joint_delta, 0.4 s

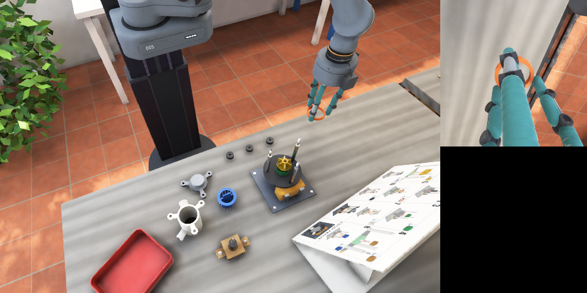R joints -59 21 52 87 -13 48 56, 474 394 960, -1 -1 -100, -50 -86 2, 56. Torso joints 885. Base. Camera 894 -88 1581, -55 20 -81, 39 92 -4

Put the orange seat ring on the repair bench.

R488494630459532388549492 B500500500
